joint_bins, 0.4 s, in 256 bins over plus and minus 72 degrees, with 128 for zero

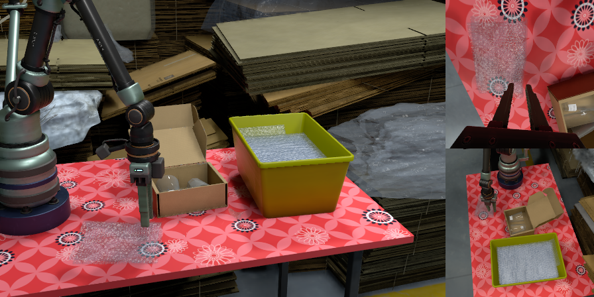R joints 31 16 138 26 -11, 249 -151 44, 1 0 -100, 34 94 0, 25. Camera 143 -1169 605, 24 90 -37, 97 -26 0

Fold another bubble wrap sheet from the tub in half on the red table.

127 98 126 165 131 80
